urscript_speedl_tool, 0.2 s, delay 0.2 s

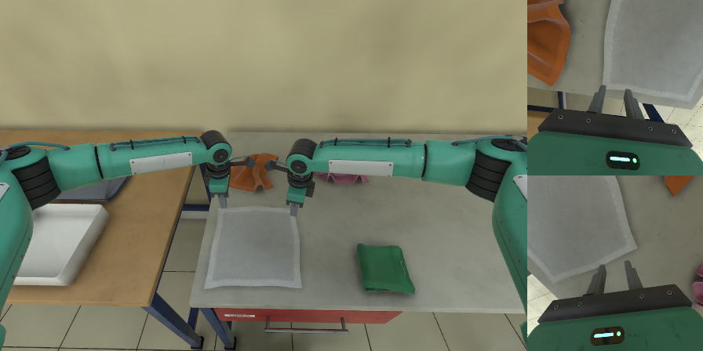R 98 598 439, 0 100 -1, 26 1 97, 35. L -125 597 468, 0 100 -4, 0 -4 -100, 35. Base. Head 0 46. Camera 1485, 0 72 69, 100 0 0

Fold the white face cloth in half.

speedl(in_tool([0.023, 0.062, 0.068, 0.07, -0.01, -0.39]), a=5) # right
rq_move(174) # right
speedl(in_tool([-0.032, -0.020, 0.062, 0.00, 0.00, 0.00]), a=5) # left
rq_move(174) # left
set_base([0.000, 0.000, 0.00])
set_head([0.00, 0.00])
